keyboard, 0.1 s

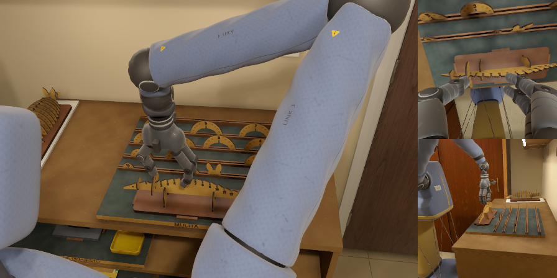R -138 763 755, 0 100 1, 95 0 -30, 72, tips 0 -48 177, 15 47 178, -15 47 178. Base. Camera 905, -2 65 76, 100 4 0

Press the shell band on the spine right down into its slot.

> a1 f1 l1
